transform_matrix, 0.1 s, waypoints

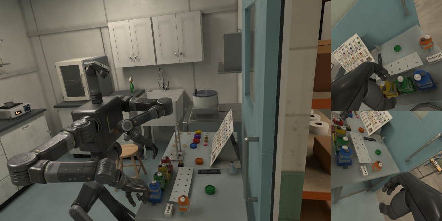R 348 -418 222, 0 1 -100, 77 64 0, 27, tips 15 26 124, 24 67 126, 6 68 125, -10 40 66, -22 39 59. L 271 -54 213, -1 -1 -100, -96 -29 1, 50, tips 15 -14 124, 24 -79 125, 6 -79 125, -10 -40 66, -21 -39 59. Base. Camera 704 -1139 867, -25 91 -32, 97 23 -10
right matrix: -0.643 0.766 0.000 0.348 0.766 0.643 0.006 -0.418 0.004 0.004 -1.000 0.222; gripper: 0.027; thumb: 0.015 0.026 0.124; index: 0.024 0.067 0.126; middle: 0.006 0.068 0.125; ring: -0.010 0.040 0.066; little: -0.022 0.039 0.059
left matrix: 0.285 -0.958 -0.008 0.271 -0.958 -0.285 -0.005 -0.054 0.003 0.009 -1.000 0.213; gripper: 0.050; thumb: 0.015 -0.014 0.124; index: 0.024 -0.079 0.125; middle: 0.006 -0.079 0.125; ring: -0.010 -0.040 0.066; little: -0.021 -0.039 0.059
base: 0.000 0.000 0.000

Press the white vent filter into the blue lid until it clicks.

done
